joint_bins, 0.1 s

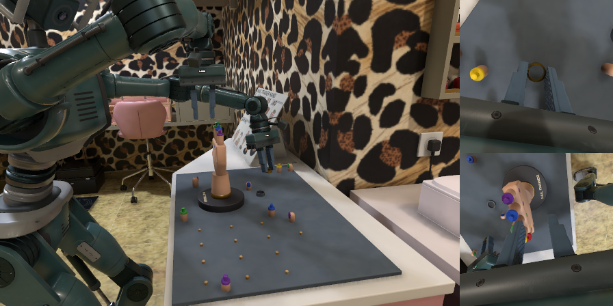R joints 114 23 -94 100 -67 92 -14, 405 -45 263, 0 1 -100, -100 0 0, 30. L joints 85 20 -97 58 96 -66 -24, 618 101 49, 13 -22 -97, -87 -50 0, 23. Torso joints 377. Base. Camera 355 -815 386, 14 95 -29, 99 -16 -3

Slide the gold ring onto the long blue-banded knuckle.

123 138 124 144 121 122 133 71 134 131 131 142 128 122 133 0 128 128 128 128
